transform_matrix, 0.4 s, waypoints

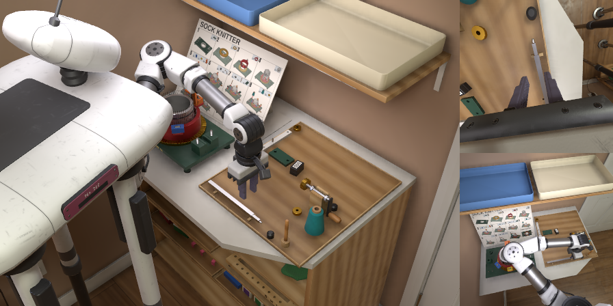R 485 -222 98, 0 0 -100, -97 25 0, 30. Base. Camera -428 -785 1179, 62 42 -66, 55 -84 -2
matrix: -0.250 -0.968 -0.003 0.485 -0.968 0.250 0.004 -0.222 -0.003 0.004 -1.000 0.098; gripper: 0.030
base: 0.000 0.000 0.000

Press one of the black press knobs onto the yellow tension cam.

matrix: -0.249 -0.968 -0.003 0.446 -0.968 0.249 0.004 -0.318 -0.003 0.004 -1.000 0.057
